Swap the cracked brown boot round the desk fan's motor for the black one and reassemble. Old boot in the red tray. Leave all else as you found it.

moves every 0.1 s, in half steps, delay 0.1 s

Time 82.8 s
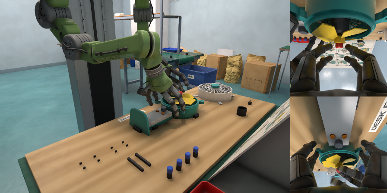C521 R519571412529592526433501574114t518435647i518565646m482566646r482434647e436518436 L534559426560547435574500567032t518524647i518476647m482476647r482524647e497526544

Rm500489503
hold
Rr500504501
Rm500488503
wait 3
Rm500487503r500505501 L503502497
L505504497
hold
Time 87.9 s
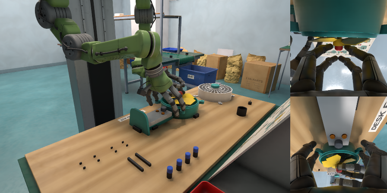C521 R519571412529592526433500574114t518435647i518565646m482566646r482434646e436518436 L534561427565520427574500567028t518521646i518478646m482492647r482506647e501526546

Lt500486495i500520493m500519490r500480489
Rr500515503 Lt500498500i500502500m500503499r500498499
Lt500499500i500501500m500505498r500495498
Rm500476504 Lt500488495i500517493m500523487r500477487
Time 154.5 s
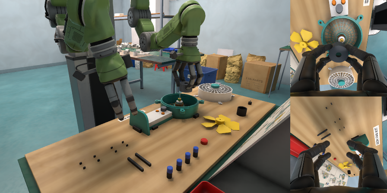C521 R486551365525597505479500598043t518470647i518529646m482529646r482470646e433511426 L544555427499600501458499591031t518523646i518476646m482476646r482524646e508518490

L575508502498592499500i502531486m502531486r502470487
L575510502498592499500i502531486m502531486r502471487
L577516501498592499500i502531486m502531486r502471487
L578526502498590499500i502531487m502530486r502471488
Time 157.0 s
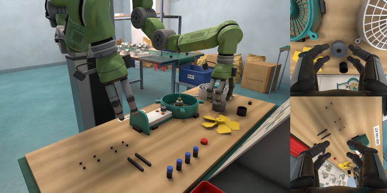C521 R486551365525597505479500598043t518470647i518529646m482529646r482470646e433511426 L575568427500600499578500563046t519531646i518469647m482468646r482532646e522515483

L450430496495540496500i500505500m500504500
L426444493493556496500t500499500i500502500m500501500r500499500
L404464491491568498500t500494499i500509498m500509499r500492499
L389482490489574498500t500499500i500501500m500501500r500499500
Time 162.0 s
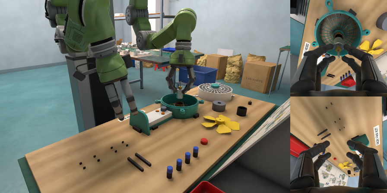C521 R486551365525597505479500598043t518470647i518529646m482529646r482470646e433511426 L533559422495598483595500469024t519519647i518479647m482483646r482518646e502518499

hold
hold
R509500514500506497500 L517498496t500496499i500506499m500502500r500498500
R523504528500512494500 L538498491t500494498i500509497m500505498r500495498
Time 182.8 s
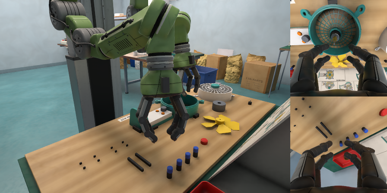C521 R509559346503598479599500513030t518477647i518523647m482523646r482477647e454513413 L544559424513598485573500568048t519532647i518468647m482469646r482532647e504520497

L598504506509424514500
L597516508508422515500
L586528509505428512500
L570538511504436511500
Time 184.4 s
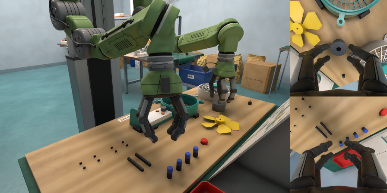C521 R510559346503598479599500513030t518477647i518523647m482523646r482477647e454513413 L576570427500600500488500599048t519532647i518468647m482469646r482532647e523518483

hold
hold
L499504502
L499510502
L497516503
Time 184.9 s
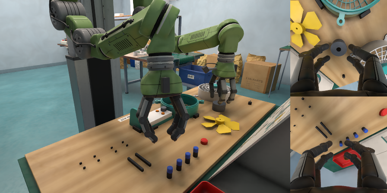C521 R510559346503598479599500513030t518477647i518523647m482523646r482477647e454513413 L576571427500600500488500599048t519532647i518468647m482469646r482532647e523518483

L497522503
L499524502500498500500
L499520502t500496500i500503500m500502500r500497500
L499512502500500500500t500494500i500505500m500505500r500495500
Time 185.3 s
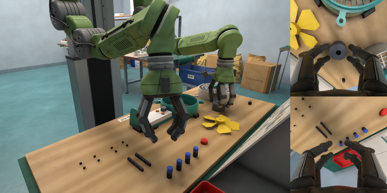C521 R510559346503598479599500513030t518477647i518523647m482523646r482477647e454513413 L576576427500600500487500599047t519532647i518469647m482469646r482531647e522519483

L499506502t500494500i500505500
Lt500494500i500505500m500505500r500495500
Lt500494500i500506500m500504500r500495500
Lt500499499i500500499m500499500r500495500
Lt500495498i500506498m500505499r500495499
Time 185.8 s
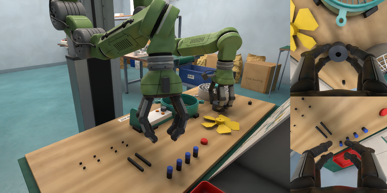C521 R510559346503598479599500513030t518477647i518523647m482523646r482477647e454513413 L576577427500600500487500599036t519525648i518473647m482473647r482526647e522520483

Lt500486495i500519494m500519494r500483494
Lt500478492i500531489m500530489r500473489
L499492502t500483494i500525492m500524492r500478492
L499484502
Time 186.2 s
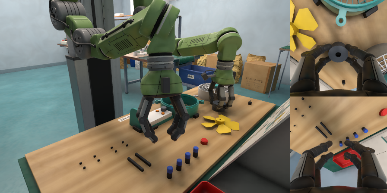C521 R510559346503598479599500513030t518477647i518523647m482523646r482477647e454513413 L576577427500600500487500599032t519523646i518475646m482476646r482523646e522520483

L497470500i500523492
L500460500
L499466502
L499478502
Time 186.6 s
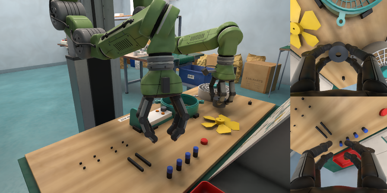C521 R510559346503598479599500513030t518477647i518523647m482523646r482477647e454513413 L576571427500600500487500599032t519523646i518475646m482476646r482523646e523518483

L499486502
L499490502
L499494502
hold
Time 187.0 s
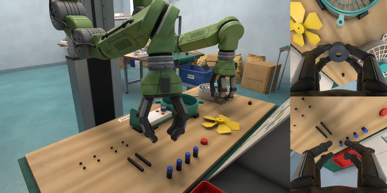C521 R510559346503598479599500513030t518477647i518523647m482523646r482477647e454513413 L576568427500600500487500599032t519523646i518475646m482476646r482523646e523517483

hold
hold
L499498502
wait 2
L492484501500496500500
L483464501500490500500
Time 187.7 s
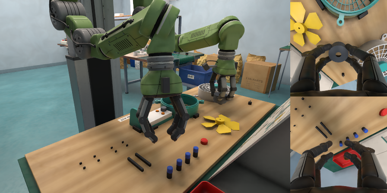C521 R510559346503598479599500513030t518477647i518523647m482523646r482477647e454513413 L575567427500600500486500599032t519523646i518475646m482476646r482523646e523517482

L472440502500480500500
L459422504500472500500t499481493i501526490m501525490r501475490
L446416503502466501500t499479492i501529488m501528489r501472489
L435420501502460501500t499477491i501532486m501531487r501470487
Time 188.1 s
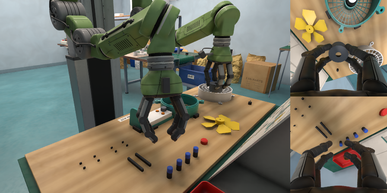C521 R510559346503598479599500513030t518477647i518523647m482523646r482477647e454513413 L567551427500600500467500594032t519523646i518475646m482476646r482523646e519513484

L418440500502452501500i501532486m501531487r501470487
L405466499502444501500i501532486m501531487r501470487
Re501502498 L397490500502440501500i501532486m501531487r501470487e451470534
L395508501500442503500e456484535
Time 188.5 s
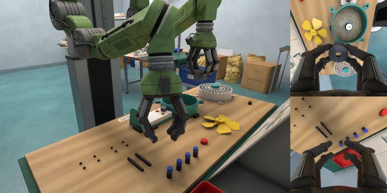C521 R509559346503598479599500513030t518477647i518523647m482523646r482477647e454513413 L547543427501600500432501574031t519523646i518475646m482476646r482523646e509507489

L416534501500456503500e469514526
Re501498498 L446558501500470503500e481540518
L473572500500484503500
L492574501
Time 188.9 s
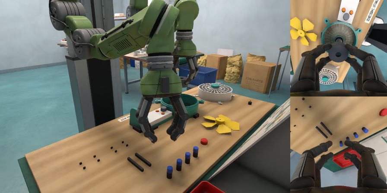C521 R509559346503598479599500513030t518477647i518523647m482523646r482477647e454513413 L534554427500600500416500555031t519523646i518475646m482476646r482523646e504514494

L496566502
L499548502498500499500
L497530503
L497518503
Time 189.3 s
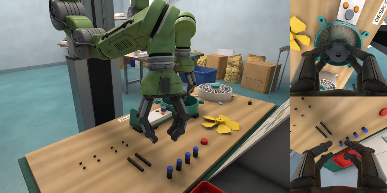C521 R510559346503598479599500513030t518477647i518523647m482523646r482477647e454513413 L534566426500600500416500554031t519523646i518475646m482476646r482523646e503520495

L500512503t498484494i501524492m501523492r501478492
L502506501i501523492m501522492r501479492
L499502502i501523492m501522492r501479492
L499500502i501523492m501522492r501479492
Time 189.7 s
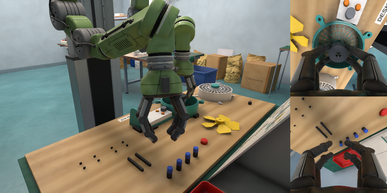C521 R509559346503598479599500513030t518477647i518523647m482523646r482477647e454513413 L534568427500600500416500554032t519523646i518475646m482475646r482523646e503520496

L499500502i501523492m501522492r501479492
Li501523492m501522492r501479492
Li501523492m501522492r501479493
Li501523492m501522492r501479493
Lt499484495i501523492m501523492r501479493
Li501523492m501522492r501479492
Li501523492m501522492r501479492
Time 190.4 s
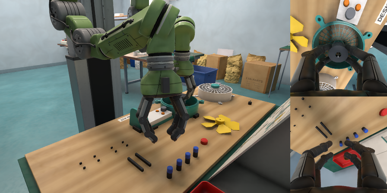C521 R509559346503598479599500513030t518477647i518523647m482523646r482477647e454513413 L534568427500600500416500554032t519523646i518475646m482475646r482523646e503520496

Li501523492m501522492r501479492
Li501523492m501522492r501479492
Li501523492m501522492r501479492
Li501523492m501522492r501479492
Li501523492m501522492r501479492
Li501523492m501522492r501479492
L499500502i501523492m501522492r501479492
L499502502i502523492m501522492r501479492
L500504503i502523492m501522492r501479492
L500506503i502523492m501522492r502479492
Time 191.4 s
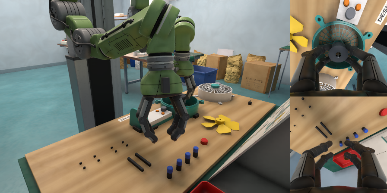C521 R509559346503598479599500513030t518477647i518523647m482523646r482477647e454513413 L534568427500600500416500555032t519523647i518475646m482476646r482523646e503521496

L499508502i502523492m502522492r502479492
L499508502i502523492m502522492r502479492
L499506502500504500500i502523492m502522492r502479492
L499506502500544500500i502523492m502522492r502479492
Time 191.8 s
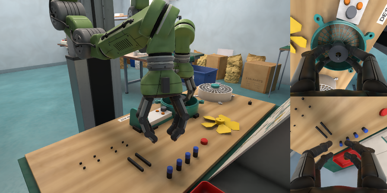C521 R509559346503598479599500513030t518477647i518523647m482523646r482477647e454513413 L534570427500600500416500555032t519523647i518475646m482476646r482523646e503521496

L499506502500590500500i502523492m502522492r502479492
L500506503498610499500t499481493i501526490m501525490r501476490
L497508503500616500500t499479492i501529488m501528488r501472488
L497506503500616500500t499477490i501532486m501531486r501470486
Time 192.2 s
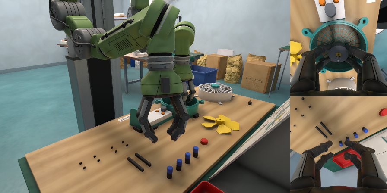C521 R509559346503598479599500513030t518477647i518523647m482523646r482477647e454513413 L534572427500600500468500595032t519523646i518475646m482476646r482523646e503520497

L499500502500616500500t499477491i501532487m501531487r501470487
L499500502500616500500i501531487m501531487r501470487
L499500502500616500500i501532487m501531487r501470487
L499500502500616500500i501532487m501531487r501470487
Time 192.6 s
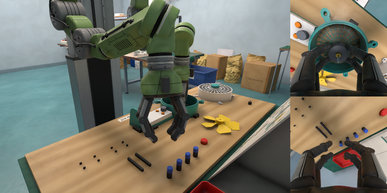C521 R510559346503598479599500513030t518477647i518523647m482523646r482477647e454513413 L534572427500600500553500585031t519523646i518475646m482476646r482523646e503518497

L499500502500616500500i501532487m501531487r501470487
Re501502498 L499500502500614500500i502532487m501531487r501470487e500480500
L499500502500616500500i502532487m502531487r502470487
L497500503500616500500i502532487m502531487r502470487
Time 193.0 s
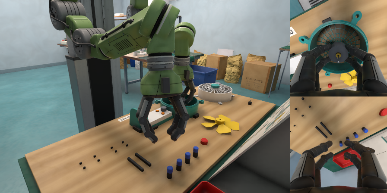C521 R510559346503598479599500513030t518477647i518523647m482523646r482477647e454513413 L534572427500600500599500512031t519523646i518476646m482476646r482523646e503514497

L497500503500616500500i502531487m502531487r502470487
L499500502500616500500i502531487m502531487r502470487
L500500503500616500500i502531487m502531487r502470487
L499500504499616502500i502532487m502531487r502470487
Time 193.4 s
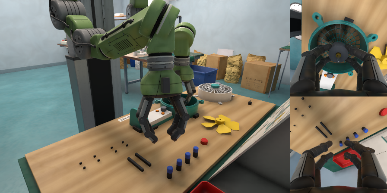C521 R509559346503598479599500513030t518477647i518523647m482523646r482477647e454513413 L534572426500600501572500431031t519523646i518476646m482476646r482523646e503511497

L500500503499616502500i502531487m502531487r502470487
L500500503500616500500i502531487m502531487r502470487
Re501502498 L500500503498616499500t499482493i501526490m501526490r501475490e500480500
L500500503500616500500t500493498i501510497m501510497r501490497
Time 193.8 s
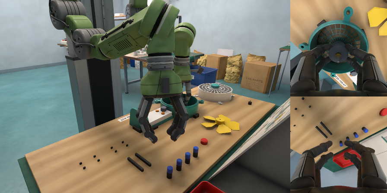C521 R509559346503598479599500513030t518477647i518523647m482523646r482477647e454514413 L534573427500600500492500400031t519523646i518476646m482476646r482523646e503508497

L500500503500616500500t500501500i500499500m500499500r500500501
L500500503500616500500t500501500i500499500m500499500r500501500
L500500503500610500500t500501500i500499500m500499500r500501500
L502502501500572500500t500501500i500498500m500498500r500501499
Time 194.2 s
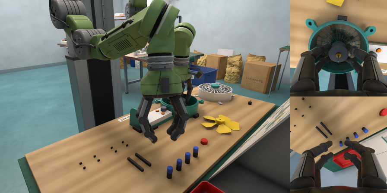C521 R509559346503598479599500513030t518477647i518523647m482523646r482477647e454514413 L534572427500600500418500443036t519525647i518473646m482474646r482525646e503505497

L502500501500522500500t499505500i500495500m500495500r500504500
L499500502500460500500t499507500i500495500m500493500r500506500
L499500502500410500500t499507499m500496500r500506500
L499498502498388499500t500503500r500504500
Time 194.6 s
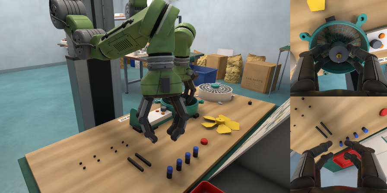C521 R509559346503598479599500513030t518477647i518523647m482523646r482477647e454514413 L534573427500600501419500442046t519531647i518469646m482469646r482530646e503506497

L499498502498384499500r500501500
L499498502500384500500t500499500
L499498502500382500500t500499500e503510497
L500498500500384500500
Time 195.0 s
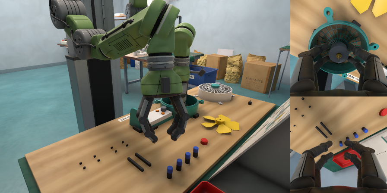C521 R509559346503598479599500513030t518477647i518523647m482523646r482477647e454514413 L534573427500600500494500400048t519533646i518468646m482468646r482532646e503509497

L499498502500384500500
L499498502500384500500
L499500502500384500500
L500500503500384500500
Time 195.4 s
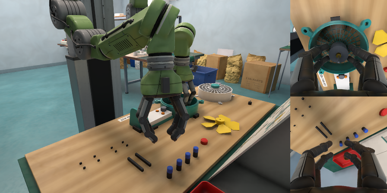C521 R509559346503598479599500513030t518477647i518523647m482523646r482477647e454514413 L534573427500600500573500432048t519532646i518468646m482468646r482532646e503512497

L499500502500384500500
L499498502500384500500
L499498502500384500500e503508497
L499498502500384500500
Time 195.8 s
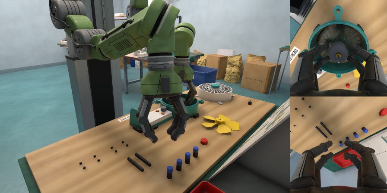C521 R509559346503598479599500513030t518477647i518523647m482523646r482477647e454514413 L534573427500600500599500514048t519532646i518468646m482468646r482532646e503515497

L499500502500384500500
L499500502500384500500
L499498502500384500500
L499498502500386500500
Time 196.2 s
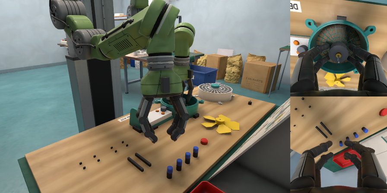C521 R509559346503598479599500513030t518477647i518523647m482523646r482477647e454514413 L534573427500600500551500586048t519532646i518468646m482468646r482532646e503518497

L499498502500386500500
L500500503500384500500
L499500502500384500500t500498500i500502500m500501500r500498500
L499498502500384500500t500495500i500505500m500504500r500496500
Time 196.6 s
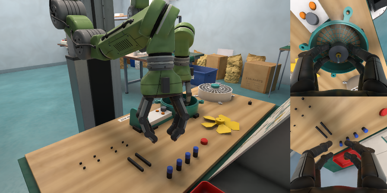C521 R509559346503598479599500513030t518477647i518523647m482523646r482477647e454514413 L534573427500600500466500594048t519532646i518468646m482468646r482532646e503521496

L499498502500390500500
L499498502500428500500t500495500i500505500m500504500r500496500
Lt500496500i500504500m500504500r500496500
Lt500496500i500504500r500496500
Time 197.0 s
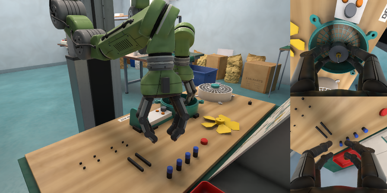C521 R509559346503598479599500513030t518477647i518523647m482523646r482477647e454514413 L534572427500600501416499554037t519527646i518473646m482472646r482528646e503523496

L500500500498500499500t500501500i500499500m500504500r500496500
Lt500499500i500501500m500499500r500501500
L500498503t500491498i500512497m500510498r500489498
Lt500483495i500523493m500520494r500479493
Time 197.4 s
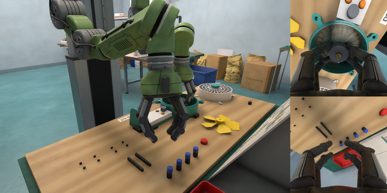C521 R509559346503598479599500513030t518477647i518523647m482523646r482477647e454514413 L534572427500600500416500554037t519526647i518474647m482474646r482527646e503523496

L500500500500506500500t500483494i500524491m500523492r500477492
L499500502500544500500
L499498502500590500500t499483494i500524491r500477491
L499498502500612500500m500521492
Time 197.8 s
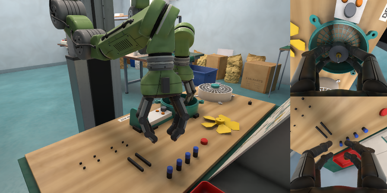C521 R510559346503598479599500513030t518477647i518523647m482523646r482477647e454514413 L534573427500600500431500572032t519524646i518476646m482476646r482524646e503522496

L499498502500616500500t499481493i500527489m500525490r500474490
L499498502500616500500t499479491i500530487m500528488r500471488
L499498502500616500500t499478491i500532486m500529488r500470487
L499498502500616500500
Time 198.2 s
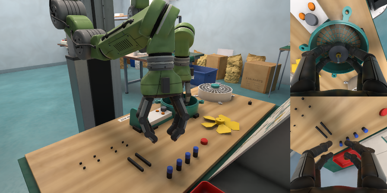C521 R510559346503598479599500513030t518477647i518523647m482523646r482477647e454514413 L534573427500600500512500599031t519523646i518476646m482476646r482524646e503520497

L499498502500616500500
L499498502500616500500
L499498502500616500500
L499498502500616500500
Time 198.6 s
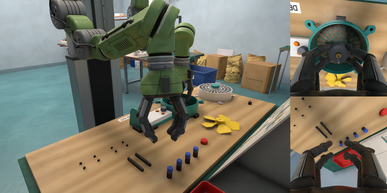C521 R510559346503598479599500513030t518477647i518523647m482523646r482477647e454514413 L534573427500600500585500553031t519523646i518476646m482476646r482524646e503518497

L499498502500616500500
L500498503500618500500
L500498503500616500500
L499498502498616499500
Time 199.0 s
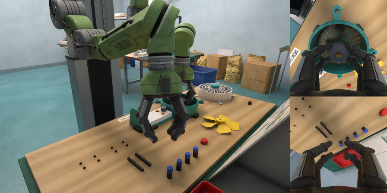C521 R509559346503598479599500513030t518477647i518523647m482523646r482477647e454514413 L534573427499600500595501468031t519523646i518476646m482476646r482524646e503515497

L499498502498616499500
L499498502500616500500
L499498502500616500500
L500498503500616500500
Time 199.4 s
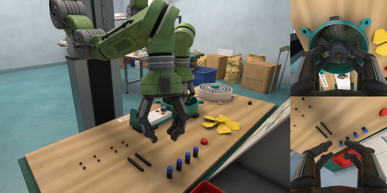C521 R509559346503598479599500513030t518477647i518523647m482523646r482477647e454514413 L534573427500600500535500406031t519523646i518476646m482476646r482524646e503513497

L500498503500616500500t500483494i500526490m500524491r500476491
L499498502500616500500t500493498i500510497m500510497r500490497
L500498503498618499500t500501500i500499500m500499500r500501500
L500498503499616502500i500499500m500499500
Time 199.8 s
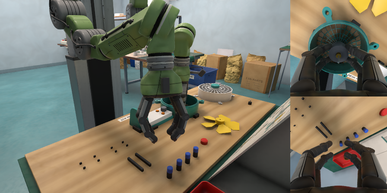C521 R509559346503598479599500513030t518477647i518523647m482523646r482477647e454514413 L534573427500600500440500420034t519524646i518475646m482475646r482525646e503510497

L499500502500610500500t500501500i500499500m500499500r500501500
L499500502500572500500t500502500i500498500m500498500r500501500
L499498502500520500500t499505500i500495500m500495500r500504500
L499500502500460500500t499507500i500494500m500493500r500506500
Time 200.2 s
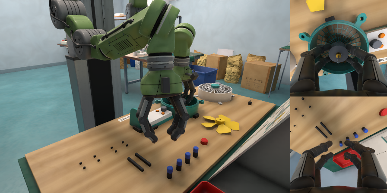C521 R509559346503598479599500513030t518477647i518523647m482523646r482477647e454514413 L534573427500600500408500461038t519526646i518473646m482473646r482527646e503508497

L499500502500410500500i500496500
L500498503500388500500t500502500m500498500
L500498503500384500500
L499500502500384500500
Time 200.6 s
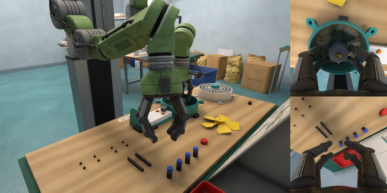C521 R510559346503598479599500513030t518477647i518523647m482523646r482477647e454514413 L534573427500600500451500413048t518532646i518468646m482468646r482532646e503511497

L499500502500384500500
L499498502500384500500
L499498502500384500500
L499500502500384500500
